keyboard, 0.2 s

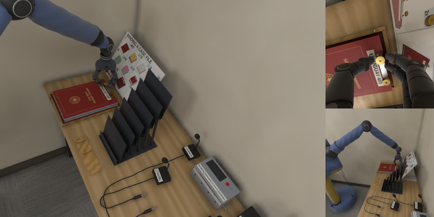R -169 957 1021, -1 100 -1, 97 1 25, 28, tips 0 -26 176, 15 24 178, -15 25 178. Base. Camera 1014, 13 73 67, 98 -18 0

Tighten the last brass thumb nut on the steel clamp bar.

-
